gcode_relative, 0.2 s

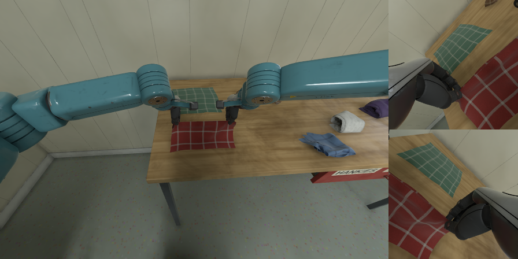R 592 -132 889, 0 0 -100, 100 -2 0, 0, tips 17 44 122, 22 58 125, 5 58 125. L 592 67 884, -1 -1 -100, -100 2 1, 0, tips 18 -46 122, 22 -59 125, 5 -51 122. Base. Head 0 45. Camera 211 0 1227, 71 0 -71, 0 -100 0

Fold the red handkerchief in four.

T1 G91 G1 X14.9 Y-1.0 Z15.3 A0.0 B0.1 C0.9 S0.0
T2 G91 G1 X12.3 Y-0.7 Z15.8 A0.0 B-0.4 C0.8 S0.0
